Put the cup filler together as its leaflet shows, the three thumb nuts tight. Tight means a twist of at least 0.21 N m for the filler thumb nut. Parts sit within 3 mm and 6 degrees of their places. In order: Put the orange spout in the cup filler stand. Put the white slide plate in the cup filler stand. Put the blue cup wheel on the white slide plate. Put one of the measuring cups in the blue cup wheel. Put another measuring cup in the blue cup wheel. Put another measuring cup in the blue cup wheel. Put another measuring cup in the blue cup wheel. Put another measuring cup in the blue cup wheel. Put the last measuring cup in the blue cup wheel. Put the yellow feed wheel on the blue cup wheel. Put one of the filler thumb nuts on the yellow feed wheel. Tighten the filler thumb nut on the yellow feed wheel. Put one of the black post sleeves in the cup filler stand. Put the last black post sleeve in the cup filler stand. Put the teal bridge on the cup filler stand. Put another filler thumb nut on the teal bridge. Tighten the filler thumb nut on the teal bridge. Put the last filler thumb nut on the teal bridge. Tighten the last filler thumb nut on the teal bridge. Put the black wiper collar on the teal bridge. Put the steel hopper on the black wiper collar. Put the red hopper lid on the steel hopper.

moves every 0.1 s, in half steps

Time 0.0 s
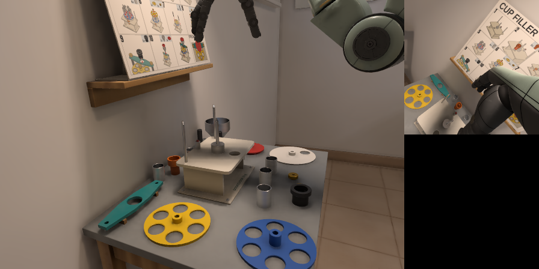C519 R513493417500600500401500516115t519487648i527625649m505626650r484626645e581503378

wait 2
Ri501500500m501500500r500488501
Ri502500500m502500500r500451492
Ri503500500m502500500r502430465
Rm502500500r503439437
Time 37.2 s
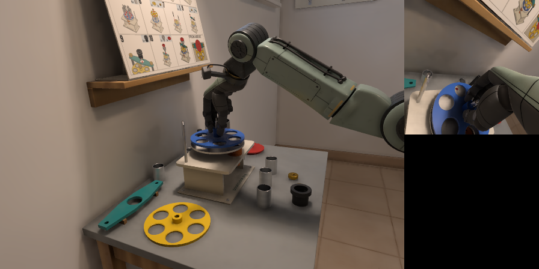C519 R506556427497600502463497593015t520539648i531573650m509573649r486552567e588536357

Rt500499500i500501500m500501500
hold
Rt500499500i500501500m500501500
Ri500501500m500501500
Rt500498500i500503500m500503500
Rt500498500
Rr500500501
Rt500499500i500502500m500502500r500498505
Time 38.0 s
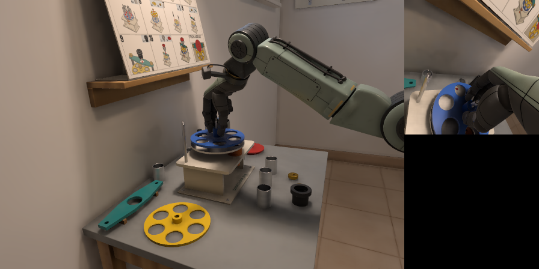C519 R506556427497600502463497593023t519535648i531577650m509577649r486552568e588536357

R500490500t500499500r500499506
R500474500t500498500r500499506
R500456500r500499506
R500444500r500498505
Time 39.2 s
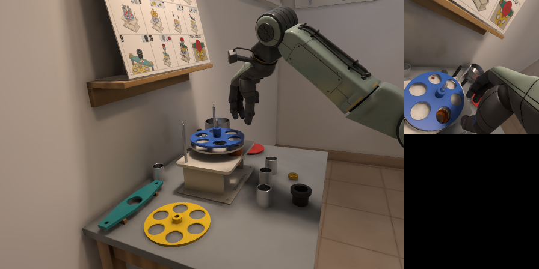C519 R525549430498600502476498597041t519527648i531587650m509586649r486549580e597538355

R580572507498516498500
R572576508498514498500
R559580509500512498500
R544580513500508498500
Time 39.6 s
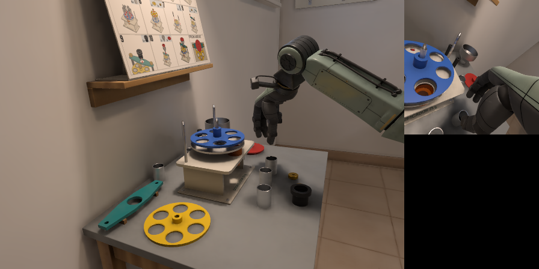C519 R543567432499600500488499599041t519527648i531587650m509587649r486549580e610541346

R526570513500506498500
R512552512
R503532507
hold
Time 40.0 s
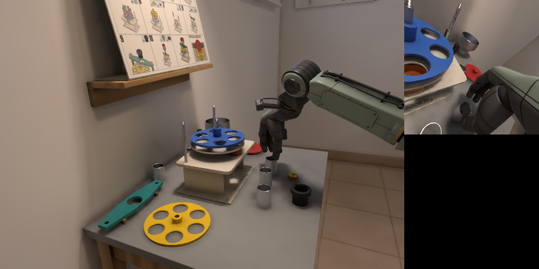C519 R547579434500600500490500600041t519527648i531587650m509587649r486549580e613542344

R500502500
R500498500500500500500
hold
hold
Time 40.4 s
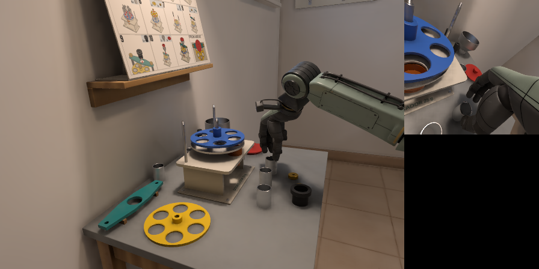C519 R547579434500600500490500600041t519527648i531587650m509587649r486549580e613542344

R500510502
R500522502t500502501i500498500m500499501
R500524500t500505501i500494500m500496501
R500520500i500491500m500492500
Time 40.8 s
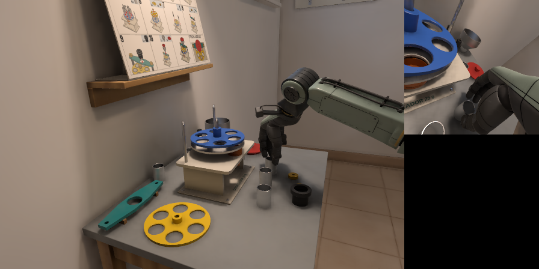C519 R547584434500600500490500600036t519529649i531583650m509584650r486549580e613542344

R500512500t500506500i500495500m500494500
Rt500506500i500494500m500494500
Rt501505498i499498499m499499499
Rt501511497i499495499m499496498r500500497
